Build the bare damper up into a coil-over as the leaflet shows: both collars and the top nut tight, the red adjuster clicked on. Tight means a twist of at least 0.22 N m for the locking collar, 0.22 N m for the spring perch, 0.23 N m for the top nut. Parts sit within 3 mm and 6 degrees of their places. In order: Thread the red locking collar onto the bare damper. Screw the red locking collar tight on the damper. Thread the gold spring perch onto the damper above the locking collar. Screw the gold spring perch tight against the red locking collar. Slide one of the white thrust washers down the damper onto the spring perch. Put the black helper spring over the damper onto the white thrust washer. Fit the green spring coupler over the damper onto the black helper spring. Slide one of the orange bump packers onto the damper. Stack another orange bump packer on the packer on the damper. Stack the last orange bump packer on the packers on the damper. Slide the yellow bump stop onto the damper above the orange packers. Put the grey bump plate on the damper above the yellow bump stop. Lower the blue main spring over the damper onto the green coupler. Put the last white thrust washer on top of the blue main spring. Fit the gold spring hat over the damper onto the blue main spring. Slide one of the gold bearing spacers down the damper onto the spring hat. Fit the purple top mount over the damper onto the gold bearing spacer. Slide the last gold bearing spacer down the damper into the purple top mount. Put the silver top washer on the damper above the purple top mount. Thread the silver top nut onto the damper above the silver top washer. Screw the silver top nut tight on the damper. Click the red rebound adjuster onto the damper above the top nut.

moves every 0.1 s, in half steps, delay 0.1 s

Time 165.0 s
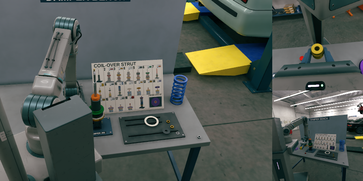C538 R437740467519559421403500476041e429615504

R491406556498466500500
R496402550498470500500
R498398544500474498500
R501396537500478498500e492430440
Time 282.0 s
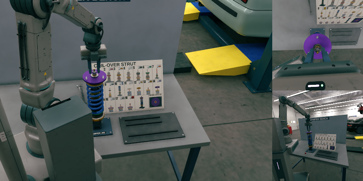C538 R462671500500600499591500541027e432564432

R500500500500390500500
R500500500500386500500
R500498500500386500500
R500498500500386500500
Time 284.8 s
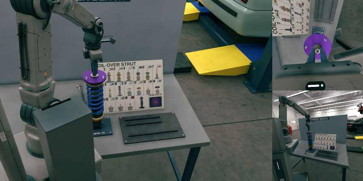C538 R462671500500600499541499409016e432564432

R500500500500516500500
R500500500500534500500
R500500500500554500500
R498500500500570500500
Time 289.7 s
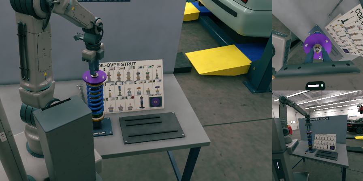C538 R462672500500600499524501597027e432565432

R500500500498384500500
R500500500500386500500
R500500500500386500500
R500500500500384500500
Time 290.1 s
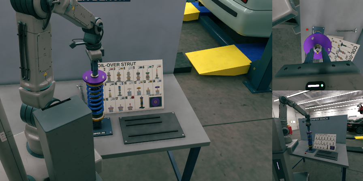C538 R462672500500600499445501583027e432565432

R500500500500384500500
R500500500500386500500
R500500500500386500500
R500500500498386500500
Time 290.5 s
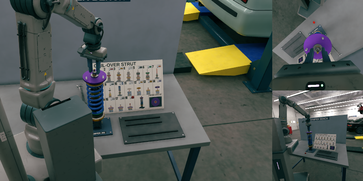C538 R462672500500600499401500515027e432565432

R500500500498384499500
R500500500500384500500
R500500500500386500500
R500500500500386500500
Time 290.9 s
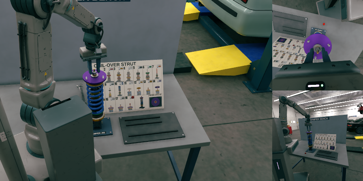C538 R462672500500600499416499445027e432565432

R500500500500386500500
R500498500500392500500
R500498500500400500500
R500500500500416500500
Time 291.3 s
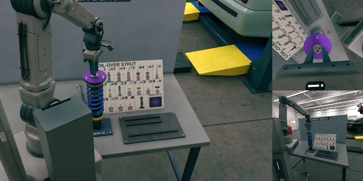C538 R462672500500600499491499400027e432565432

R500500500500432500500
R500500500500450500500
R500500500500464500473
R500500500500482500500
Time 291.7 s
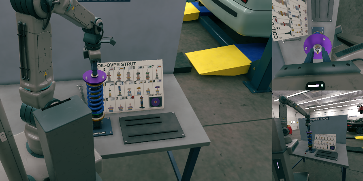C538 R462672500500600499536499407027e432565432

hold
R500500500500500500500
R500500500500504500500
R500500500500518500500
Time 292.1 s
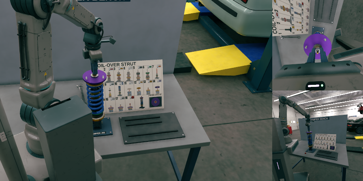C538 R462672500500600499540499408016e432565432

R500500500500536500500
R500500500500556500500
R500500500500574500500
R500500500500594500500
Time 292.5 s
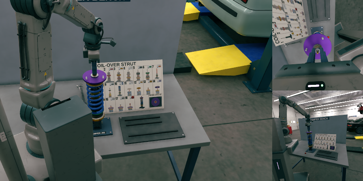C538 R462672500500600499503499400016e432565432

R500500500500608500500
R500500500500616500500
R500500502502618500500
R500500502502620500500
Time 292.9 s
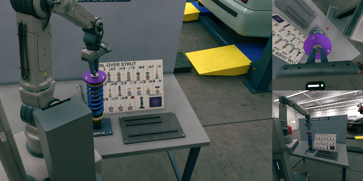C538 R462672499500600499429499429016e432565432

R500500502500620500500
R500500502500620500500
R500500502500620498500
R500500502500620498500
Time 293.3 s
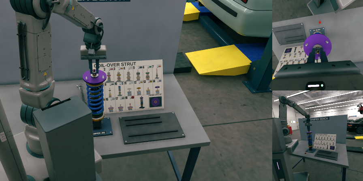C538 R462672499500600499400500508016e431565432

R500500502502620500500
R500500502502620500500
R500500502502620500500
R500500502501620498500
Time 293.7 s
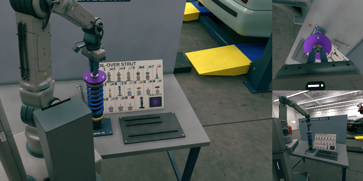C538 R462672499500600499442501581016e431565432

R502500501500620498500
R502500501500620500500
R502500501502620500500
R502500501502618500500
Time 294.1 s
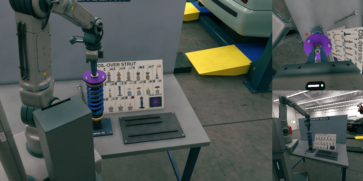C538 R462672500500600499524501597016e431565433

R502500501502612500500
R502500500500598500500
R502500500500584500500
R500500500500564500500
